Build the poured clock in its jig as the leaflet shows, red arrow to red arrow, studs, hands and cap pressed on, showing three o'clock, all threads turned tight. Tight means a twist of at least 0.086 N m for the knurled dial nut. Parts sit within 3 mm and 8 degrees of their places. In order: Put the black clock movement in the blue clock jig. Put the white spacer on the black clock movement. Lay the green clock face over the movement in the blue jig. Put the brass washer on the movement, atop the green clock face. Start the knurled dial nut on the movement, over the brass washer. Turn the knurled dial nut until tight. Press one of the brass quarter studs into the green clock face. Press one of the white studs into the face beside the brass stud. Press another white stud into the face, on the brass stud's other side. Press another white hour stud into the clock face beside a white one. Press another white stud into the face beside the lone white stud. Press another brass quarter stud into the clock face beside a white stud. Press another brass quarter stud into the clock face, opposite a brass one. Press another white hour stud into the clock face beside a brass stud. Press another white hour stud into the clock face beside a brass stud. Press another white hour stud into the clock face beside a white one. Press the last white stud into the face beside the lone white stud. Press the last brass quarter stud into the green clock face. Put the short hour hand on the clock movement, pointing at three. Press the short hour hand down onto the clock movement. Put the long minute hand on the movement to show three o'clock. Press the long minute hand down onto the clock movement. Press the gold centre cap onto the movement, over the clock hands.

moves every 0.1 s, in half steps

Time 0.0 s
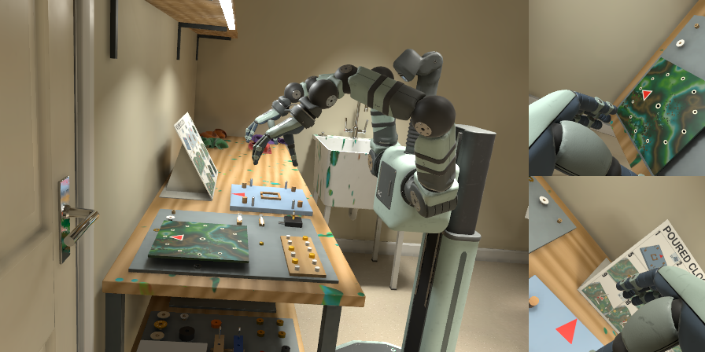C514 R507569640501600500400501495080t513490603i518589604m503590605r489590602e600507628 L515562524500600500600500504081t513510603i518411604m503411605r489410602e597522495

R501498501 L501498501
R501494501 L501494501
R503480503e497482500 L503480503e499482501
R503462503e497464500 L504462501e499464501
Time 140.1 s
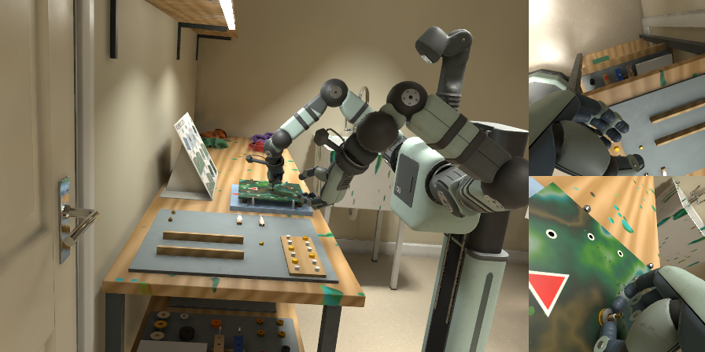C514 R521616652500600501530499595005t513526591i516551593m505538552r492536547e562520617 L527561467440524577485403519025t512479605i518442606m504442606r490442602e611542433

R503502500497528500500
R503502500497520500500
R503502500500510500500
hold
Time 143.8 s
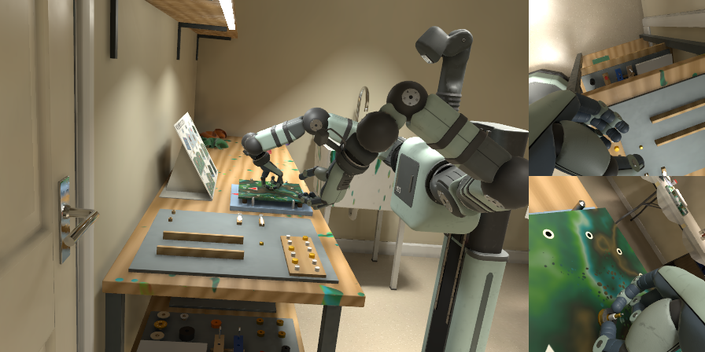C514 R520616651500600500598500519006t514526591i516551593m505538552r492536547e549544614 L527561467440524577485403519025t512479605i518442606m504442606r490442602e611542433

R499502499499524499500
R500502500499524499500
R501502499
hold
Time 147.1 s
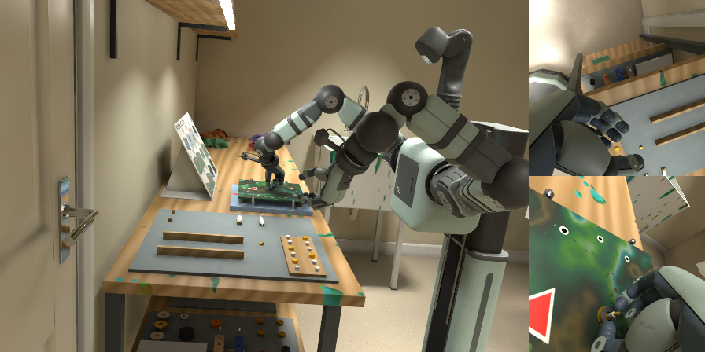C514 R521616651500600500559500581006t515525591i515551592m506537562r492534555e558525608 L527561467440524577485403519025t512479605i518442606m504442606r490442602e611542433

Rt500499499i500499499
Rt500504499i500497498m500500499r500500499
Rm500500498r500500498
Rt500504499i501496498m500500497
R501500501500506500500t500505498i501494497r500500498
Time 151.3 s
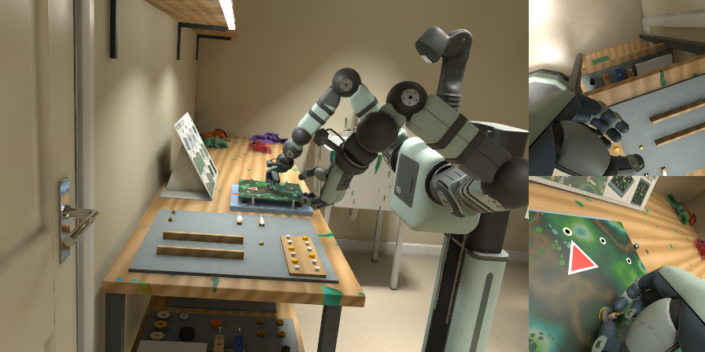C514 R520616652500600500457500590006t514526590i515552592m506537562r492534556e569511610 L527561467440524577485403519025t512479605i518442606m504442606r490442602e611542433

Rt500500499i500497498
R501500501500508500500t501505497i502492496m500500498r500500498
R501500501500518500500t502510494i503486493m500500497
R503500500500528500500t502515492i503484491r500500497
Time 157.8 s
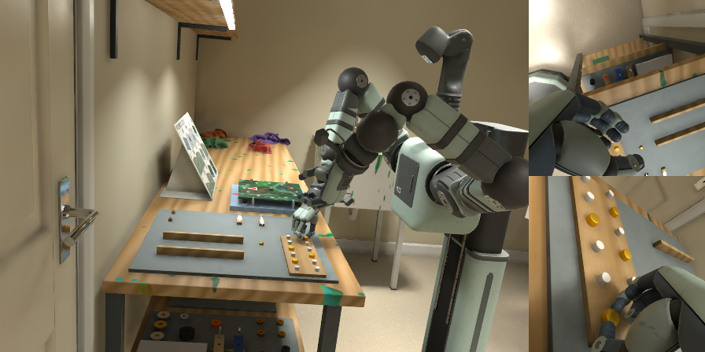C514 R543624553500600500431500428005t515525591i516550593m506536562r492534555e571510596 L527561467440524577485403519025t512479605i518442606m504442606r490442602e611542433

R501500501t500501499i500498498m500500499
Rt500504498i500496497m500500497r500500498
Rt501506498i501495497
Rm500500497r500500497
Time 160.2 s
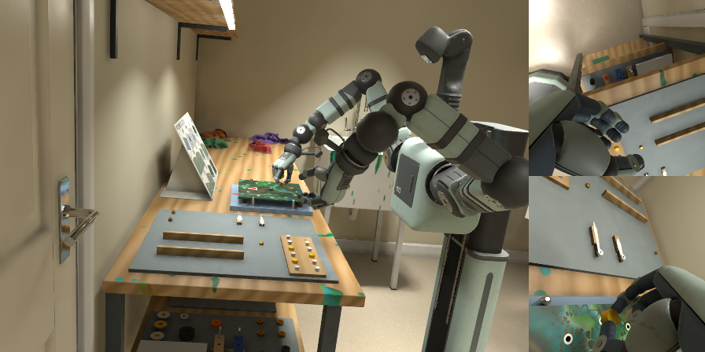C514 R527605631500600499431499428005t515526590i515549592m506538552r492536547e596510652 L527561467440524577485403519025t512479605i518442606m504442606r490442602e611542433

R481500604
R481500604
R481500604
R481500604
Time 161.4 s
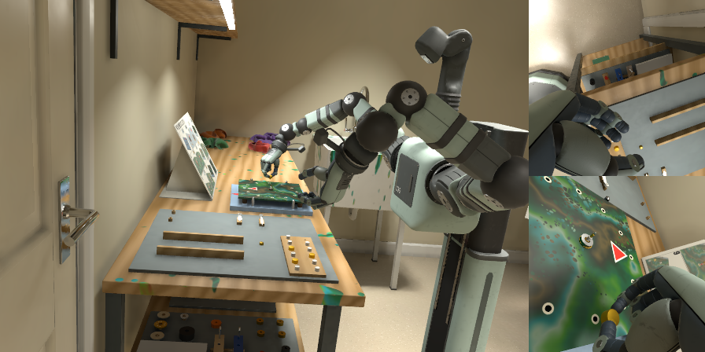C514 R518611677500600499431500428005t515526590i515549592m506538552r492536547e590531667 L527561467440524577485403520025t512479605i518442606m504442606r490442602e611542433

hold
hold
hold
R503498497
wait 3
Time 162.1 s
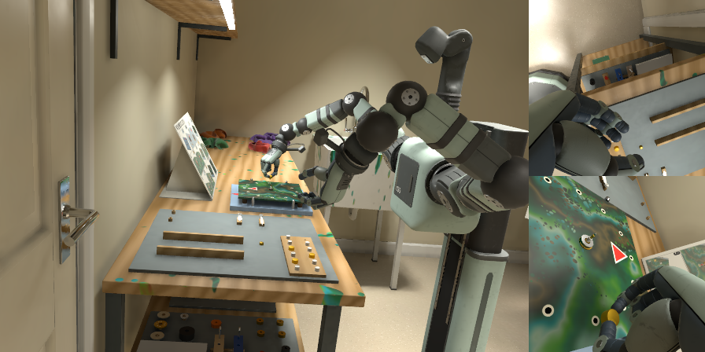C514 R518611676500600500431500428005t515526590i515549592m506538552r492536547e590531667 L527561467440524577485403519025t512479605i518442606m504442606r490442602e611542433

R501506496503500497500
R500512494505500494500t502507498
R498514496
R501512499
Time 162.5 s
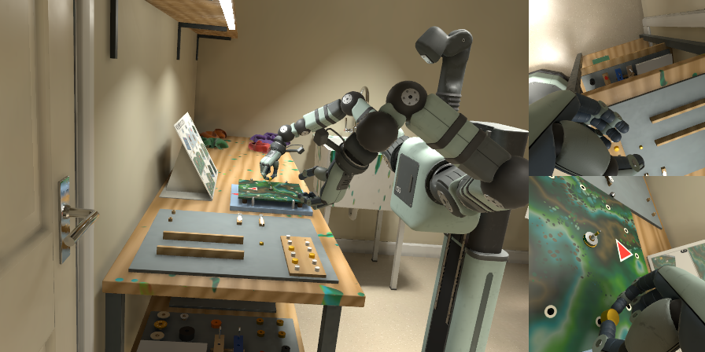C514 R518614675503600502431503428005t515526591i515549592m506538552r492536547e588531666 L527561467440524577485403519025t512479605i518442606m504442606r490442602e611542433

R503508500
R503506500
hold
hold
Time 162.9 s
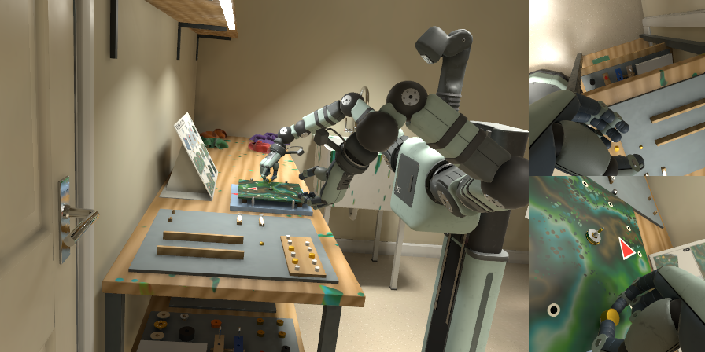C514 R518615675502600502431503428005t516526591i515549592m506538552r492536547e588532666 L527561467440524577485403519025t512479605i518442606m504442606r490442602e611542433

R503502500
hold
Rt500509496i501491495m500500501
R503502500t501516491i503485490m500500502r500500501
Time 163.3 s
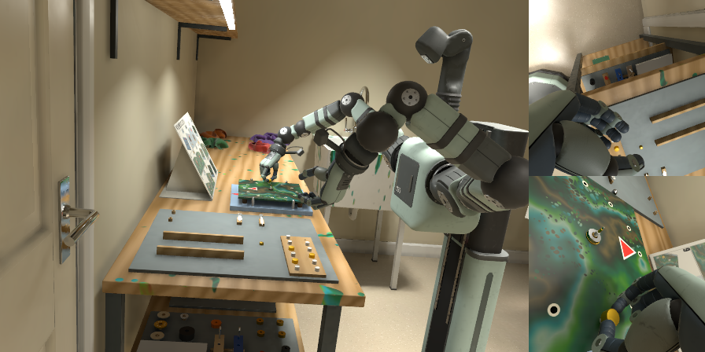C514 R518615675502600502431503428005t516526591i515549592m506538553r492536547e588532666 L527561467440524577485403519025t512479605i518442606m504442606r490442602e611542433

R503504500t502522486i505479485m500500501
R503508500t503523486i505479484
R503512500i505478484m500500499r500500499
R503516500
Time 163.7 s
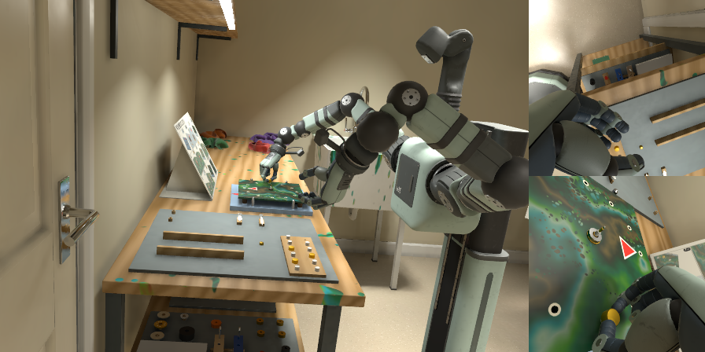C514 R518616675502600502431503428004t515526590i515549592m506538553r492536548e587532666 L527561467440524577485403519025t512479605i518442606m504442606r490442602e611542433

R503520500
hold
hold
R504506501
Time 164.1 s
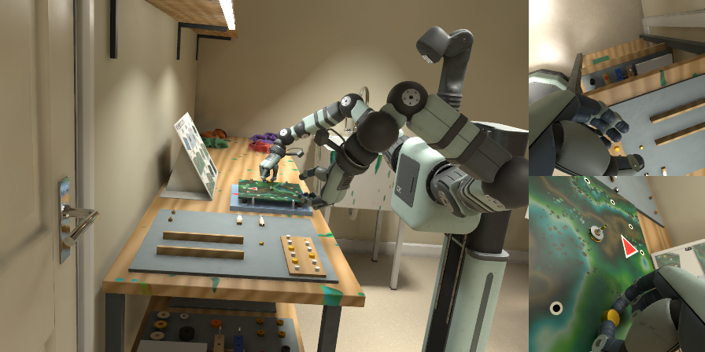C514 R518616675502600502431503428005t515526591i515549592m506537553r492536547e587533666 L527561467440524577485403519025t512479605i518442606m504442606r490442602e610542433

R504502501
R503500500
hold
Rt503524485
hold
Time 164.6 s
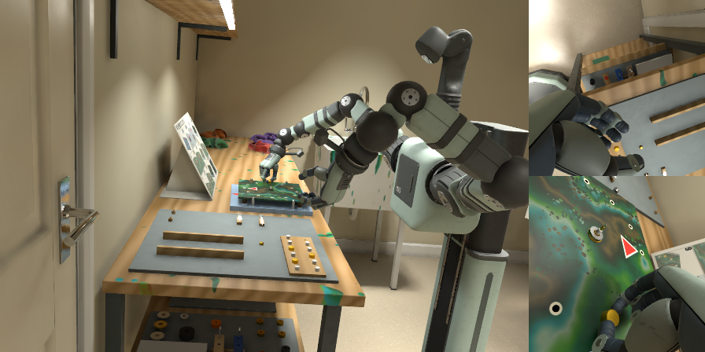C514 R518616675502600502431503428005t515526591i515549592m506537553r492536547e587532666 L527561467440524577485403519025t512479605i518442606m504442606r490442602e611542433

Rt502519489i504483488
Rt500507497i501493497
R503498500t500499500i501500500
Ri500501500
R501492499t500499500i500501500
R502472491t500499500i499501500
R505452477t500498500i500501500
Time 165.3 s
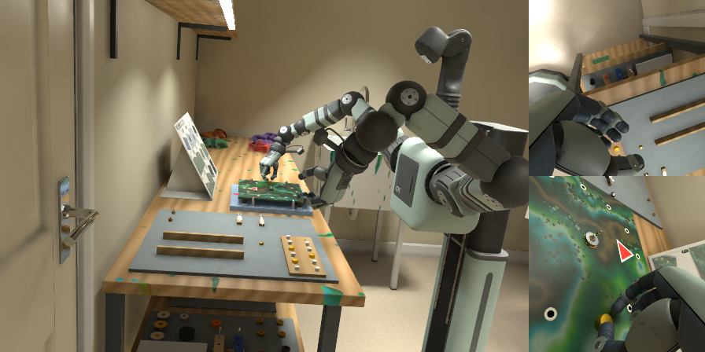C514 R518612674502600502431503428007t515524591i515551592m506537553r492536547e588531666 L527561467440524577485403520025t512479605i518442606m504442606r490442602e611542433

R509448449t500495499i500506499m500499503r500499502e522454482
R512456419t500497499i500506499m500500505r500499504
R512474400t499500500m500500505r500499504
R512490395m499500505r500499505
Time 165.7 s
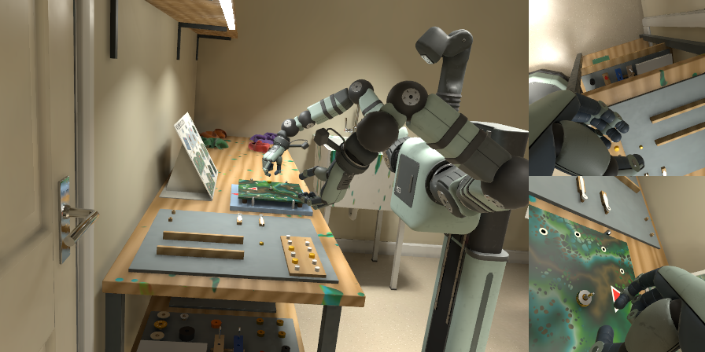C514 R520605656503600502431503428013t515521591i515556592m506537558r492534551e592519660 L527561467440524577485403519025t512479605i518442606m504442606r490442602e611542433

R512498392497500500500i499500500m499500504r500499505
R512498392m500500503
R513498393499500501500m500500502
R513498393
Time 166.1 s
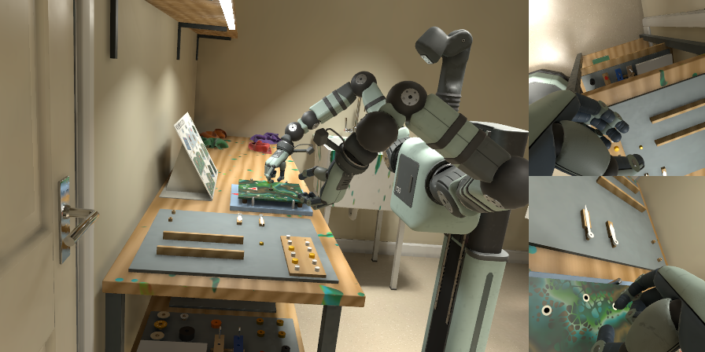C514 R522605632502600501431502428012t514522591i514556592m505537562r492534555e592512653 L527561467440524577485403519025t512479605i518442606m504442606r490442602e611542433

R513500393
R513500393499500501500e483484468
R512500395
R512498395
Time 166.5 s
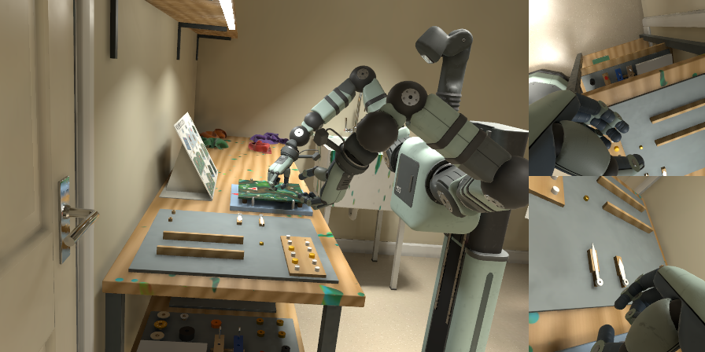C514 R525605608501600501431502428012t514522591i514556592m505537562r492534555e589508645 L527561467440524577485403519025t512479605i518442606m504442606r490442602e611542433

R512500395499500501500
R512498392
R513498393
R513498393
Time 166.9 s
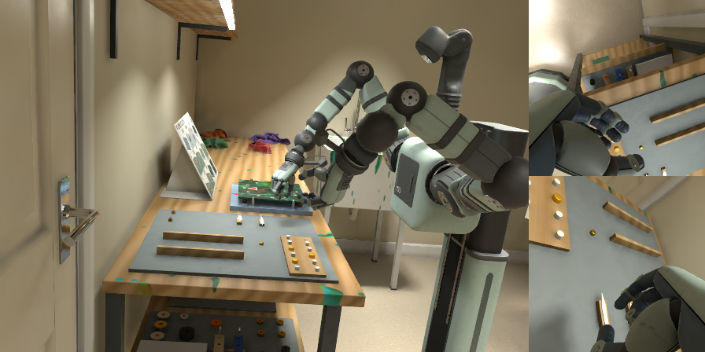C514 R527605585501600501430502428012t514522591i514556592m505537562r492534555e583504631 L527561467440524577485403519025t512479605i518442606m504442606r490442602e611542433

R512500395497500500500
R513502396
R514510402499500501500
R511522410
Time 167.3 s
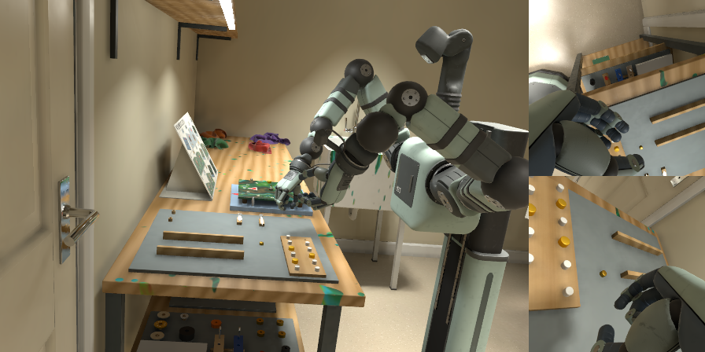C514 R530607562501600501430501428012t514522591i514556592m505537562r492534555e579503614 L527561467440524577485403519025t512479605i518442606m504442606r490442602e611542433

R508536432499500501500
R505548456
R503552476
R504550490
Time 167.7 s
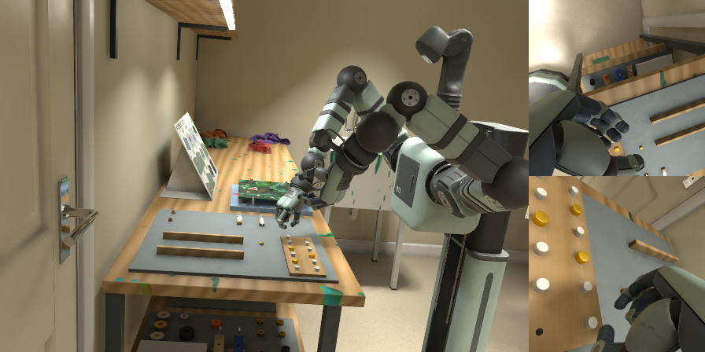C514 R530617553501600500430501428012t514522591i514556592m505537562r492534555e571509602 L527561467440524577485403519025t512479605i518442606m504442606r490442602e611542433

R504530498
R501508501
hold
hold
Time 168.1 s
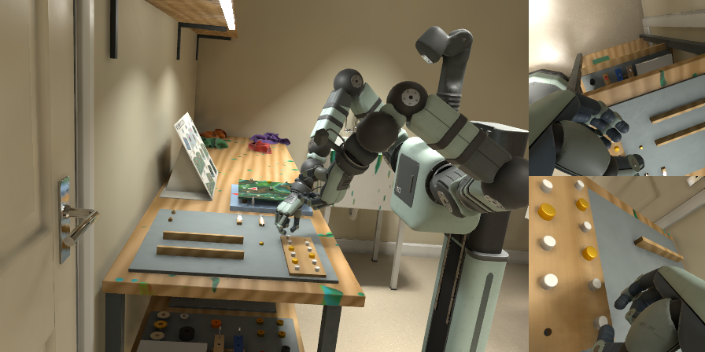C514 R530620552500600500430500428012t514522591i514556592m505537562r492534555e569511601 L527561467440524577485403519025t512479605i518442606m504442606r490442602e611542433

hold
hold
R502498504
R500498506
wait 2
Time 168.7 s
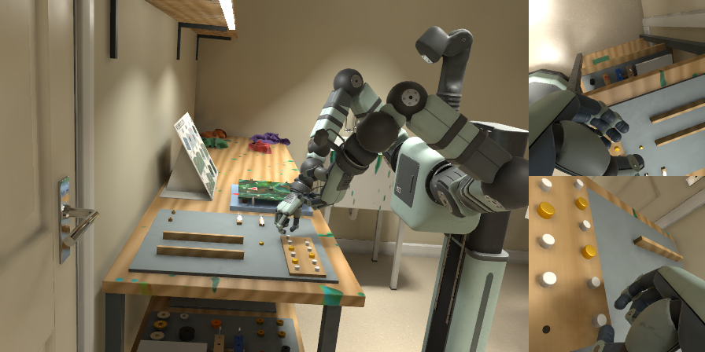C514 R530620553500600500430500428012t514522591i514556592m505537562r492534555e569511601 L527561467440524577485403519025t512479605i518442606m504442606r490442602e611542433

R501500501
hold
R503504500
R506510500
R506514500t500504499i500497500
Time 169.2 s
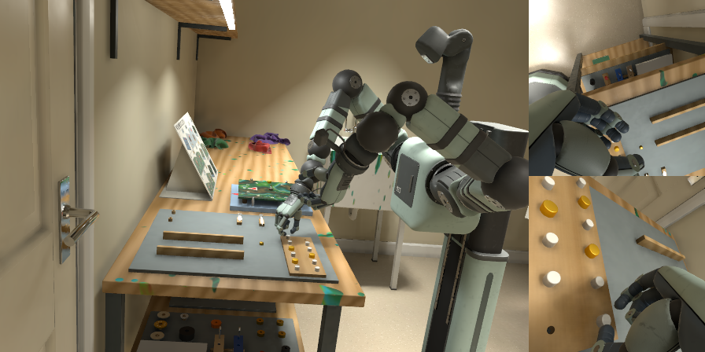C514 R531621552500600500430501428012t514522591i514556592m505537562r492534555e568512601 L527561467440524577485403519025t512479605i518442606m504442606r490442602e611542433

R503516500t501505499i501495500
R501512501i501495500
Ri500495500
Ri500495500
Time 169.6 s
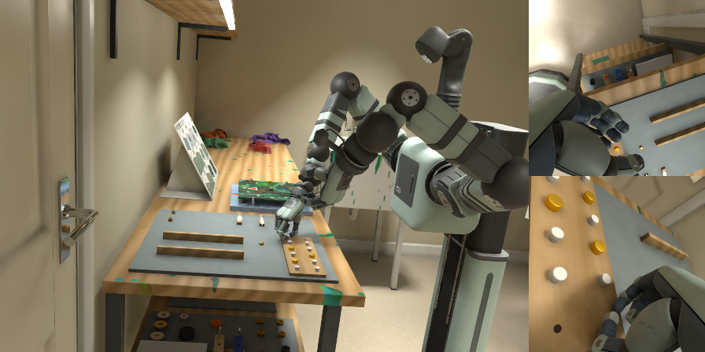C514 R531624552500600500430500428004t515527590i515551592m505537562r492534555e567514600 L527561467440524577485403519025t512479605i518442606m504442606r490442602e611542433

Rt500501500i501495500
Rt500502501i501495500
Rt500499500i500499499
Rt500502498i500497497m500500499r500500499
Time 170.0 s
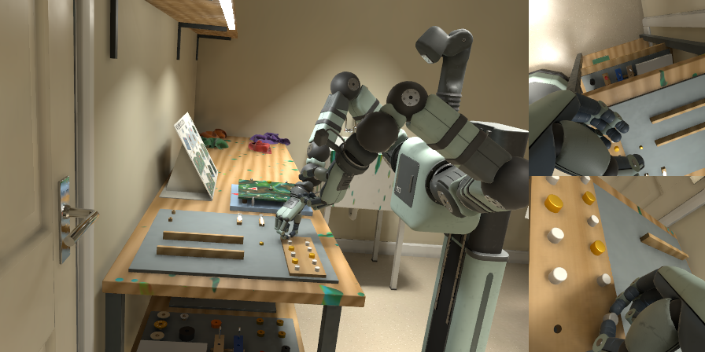C514 R531623552500600500430500428003t515526591i515548592m505537562r492534555e567514600 L527561467440524577485403519025t512479605i518442606m504442606r490442602e611542433

Rt500505497i500496496m500500497r500500497
Ri501496498
R501494501t501506498i501495498m500500497
R501484501t501504499i501496499m500500497r500500498
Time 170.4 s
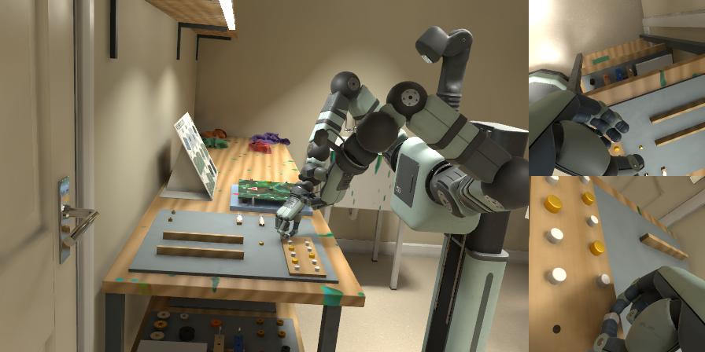C514 R531623552500600500430500428002t515528590i516548592m505537558r492534552e567514600 L527561467440524577485403519025t512479605i518442606m504442606r490442602e611542433

R503468503t500502500i500497499r500500498
R503450503m500500498
R499436516r500501499
R493430540
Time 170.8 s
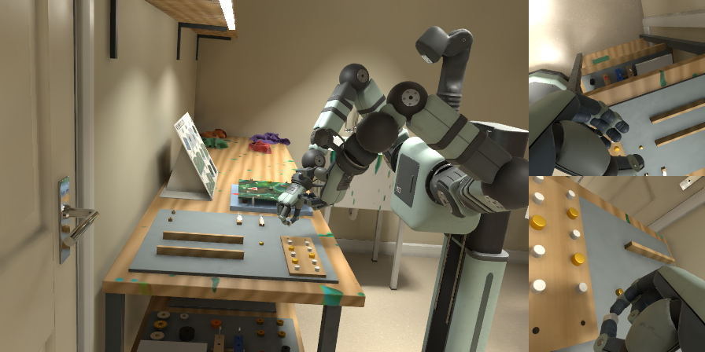C514 R530611555500600500430500428002t515527590i515547592m505537556r492534550e573507604 L527561466440524577485403519025t512479605i518442606m504442606r490442602e611542433

R489442568
R483466590
R480488603
R480496606
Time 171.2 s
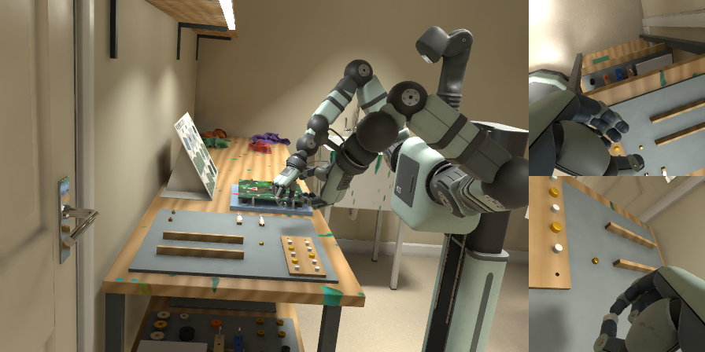C514 R526605574500600500430500428002t515527590i515547592m505537556r492535550e579504619 L527561467440524577485403519025t512479605i518442606m504442606r490442602e611542433

R481498604
R481500601
R481500604
R480498606
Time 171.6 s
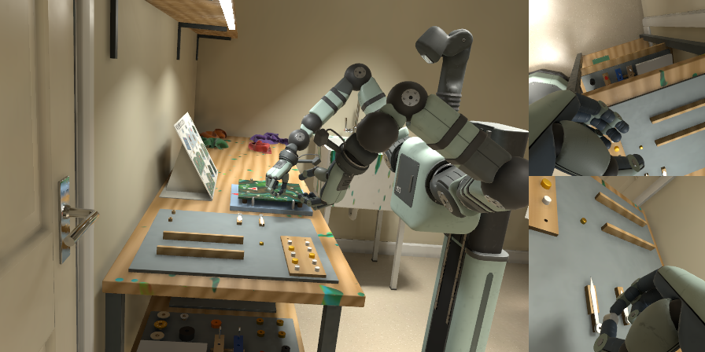C514 R522605597500600500430500428002t515527590i515547592m505537556r492535550e582506635 L527561467440524577485403519025t512479605i518442606m504442606r490442602e611542433

R481500604
R481500604
R481500604e512526549
R481498601t501503499
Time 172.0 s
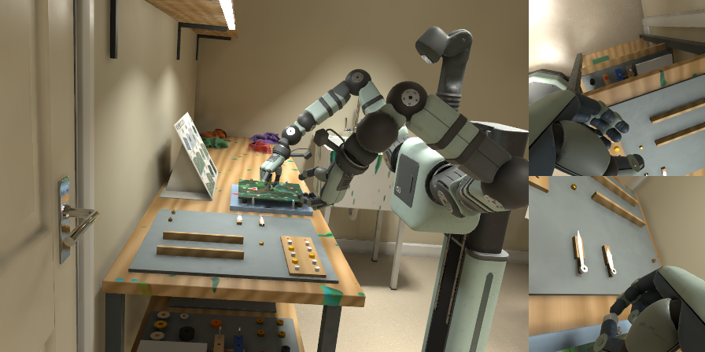C514 R517605619500600500430500428002t515527590i515547592m505537556r492535550e586511646 L527561467440524577485403519025t512479605i518442606m504442606r490442602e611542433

R481498601
R480498603
R481500604t501504498i501496498r500501499
R482500603t501505498m500500499
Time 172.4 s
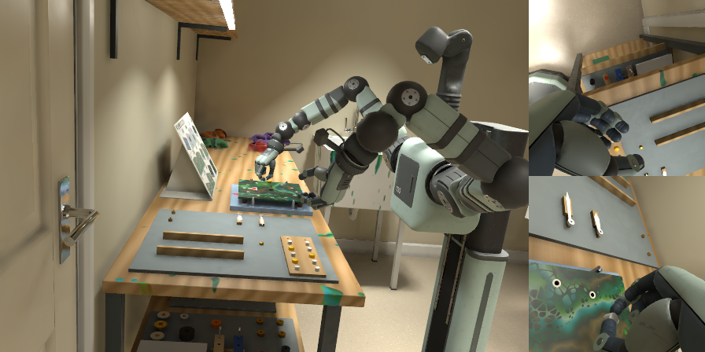C514 R513605639500600500430500428002t515527590i515547592m505537556r492535550e587517654 L527561467440524577485403519025t512479605i518442606m504442606r490442602e611542433

R481500601i501495498
R481500601t501506498m500501498r499500499
R483506596i501494497r499501498
R484512583t501507497i501493496m500501498
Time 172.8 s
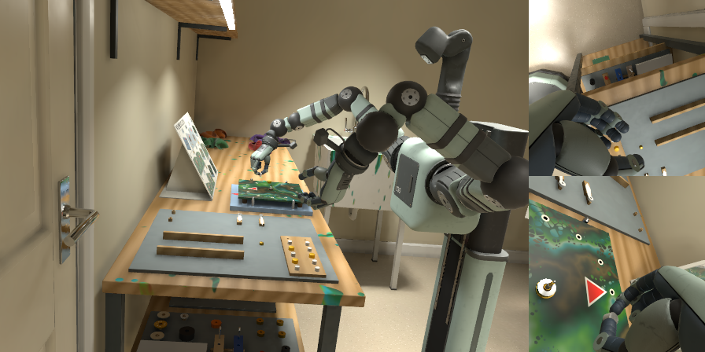C514 R508606664500600500430500428002t515528590i516547592m505538554r491536548e584526661 L527561467440524577485403519025t512479605i518442606m504442606r490442602e611542433

R488520564
R494528543
R498526523
R500512508t500505498i501495498
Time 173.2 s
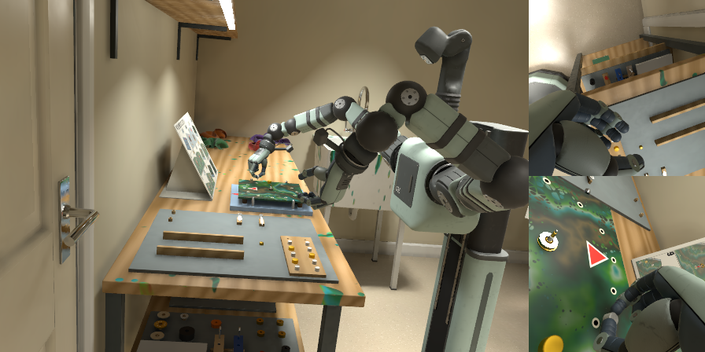C514 R506611672500600500430500428002t515528590i515547592m505538553r491536547e581535664 L527561467440524577485403520025t512479605i518442606m504442606r490442602e611542433

Rt500503499i500497499m500499501
Rm500499502r500499501
Rr501499502
Ri501496498m500500502
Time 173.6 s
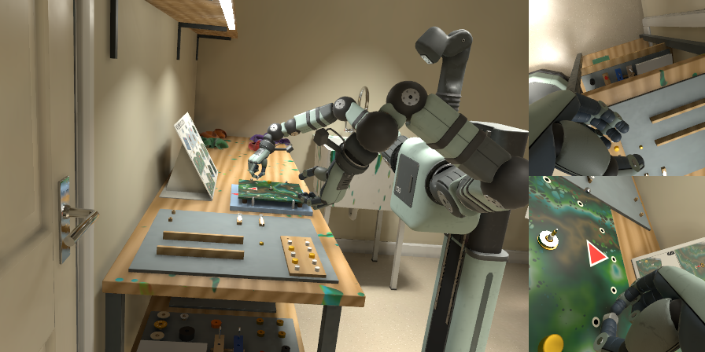C514 R506612672500600500430500428002t515528590i515548593m505537555r491536548e581536664 L527561467440524577485403519025t512479605i518442606m504442606r490442602e611542433

R501498499
R501498496
hold
R503498497t501504498
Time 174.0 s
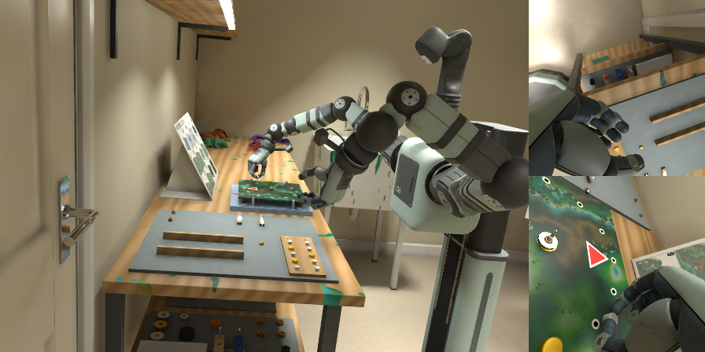C514 R506612672500600500430500428002t515528590i516547593m505537556r492535549e581536664 L527561467440524577485403519025t512479605i518442606m504442606r490442602e611542433

hold
R503498500m500500499
hold
R503504500501500501500i500495497r500500499
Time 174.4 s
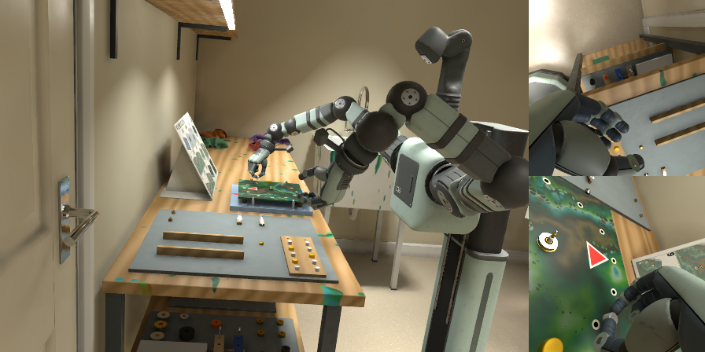C514 R506612672500600500430500428002t516528590i516547592m505537555r492535549e581535664 L527561467440524577485403519025t512479605i518442606m504442606r490442602e611542433

R501510501
R501512501t500505498i501495497m500500499
R503510500
R503508500
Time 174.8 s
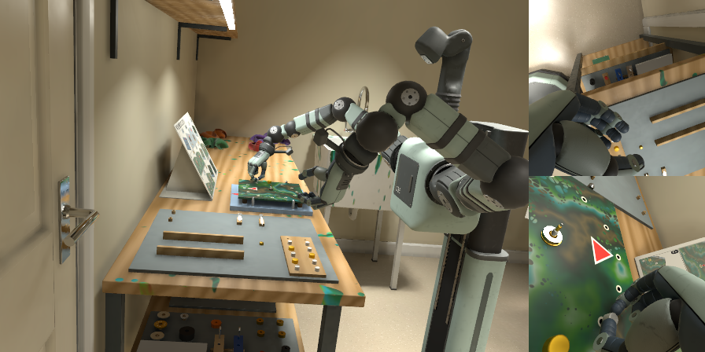C514 R506614672500600500430500428002t515527590i515547592m505537554r492535548e581536664 L527561467440524577485403519025t512479605i518442606m504442606r490442602e611542433

R503506500
R503504500t500503499i500497499
Rm500500501r500500501
Rt501504498i501496498
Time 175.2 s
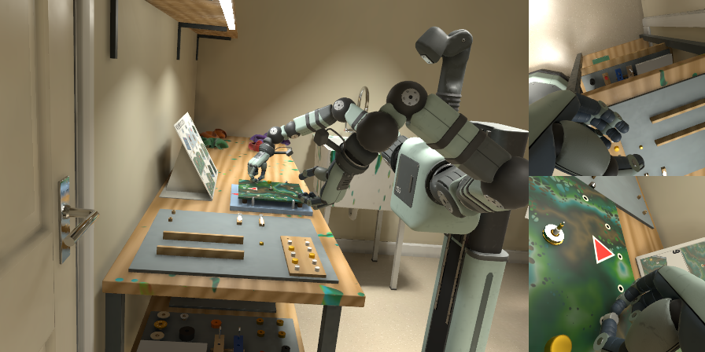C514 R506615672500600500430500428002t515528590i515548592m505537554r492535549e580537664 L527561467440524577485403519025t512479605i518442606m504442606r490442602e611542433

Rt501505498i501495497
Rt501507497i501493496
R503502500t502513493i503487492
R503504500t503520488i505481486
